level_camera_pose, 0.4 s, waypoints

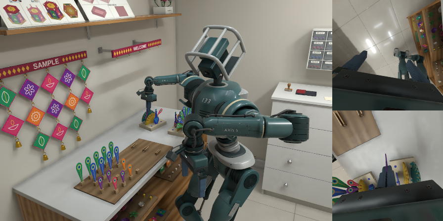R -148 690 1744, -8 99 -7, -77 -2 64, 1. L 71 551 725, 0 100 0, -36 0 93, 110. Base. Camera 1632, -1 37 93, 100 3 0
R463672686492599493423498564001 L518638431500600500464500593110 B500500500

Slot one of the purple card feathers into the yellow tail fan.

R476675721485598485425499566000
